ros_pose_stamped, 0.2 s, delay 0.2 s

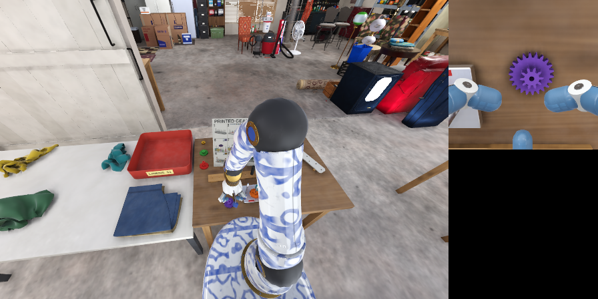R 348 68 76, 1 -1 -100, 51 86 -1, 41, tips 0 -29 133, 25 14 132, -25 14 133. Base. Camera 19 142 779, 67 -8 -73, -11 -99 0
pose: {position: {x: 0.3477, y: 0.0680, z: 0.0759}, orientation: {x: 0.263, y: 0.965, z: -0.005, w: 0.005}}
gripper: {position: 0.0411}
thumb: {thumb_x: 0.0000, thumb_y: -0.0289, thumb_z: 0.1325}
index: {index_x: 0.0246, index_y: 0.0141, index_z: 0.1321}
middle: {middle_x: -0.0250, middle_y: 0.0137, middle_z: 0.1327}
base: {forward: 0.0000, left: 0.0000, turn_left: 0.000}

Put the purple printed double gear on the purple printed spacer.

pose: {position: {x: 0.3455, y: 0.0819, z: 0.0353}, orientation: {x: 0.259, y: 0.966, z: 0.003, w: 0.000}}
gripper: {position: 0.0410}
index: {index_x: 0.0246, index_y: 0.0142, index_z: 0.1320}
middle: {middle_x: -0.0245, middle_y: 0.0134, middle_z: 0.1327}
base: {forward: 0.0001, left: -0.0001, turn_left: 0.000}
